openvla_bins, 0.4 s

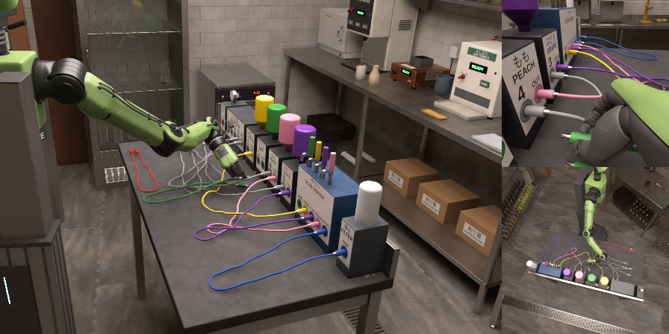R -25 34 1784, 52 75 42, 20 36 -91, 2, tips 17 35 123, 16 59 125, 7 45 63, -10 43 55. Base. Camera 845, 4 -90 -42

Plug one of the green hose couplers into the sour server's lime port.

139 140 136 137 127 127 0 128 128 128 128 128 128 128 128 128 128 128 128 128 128 128
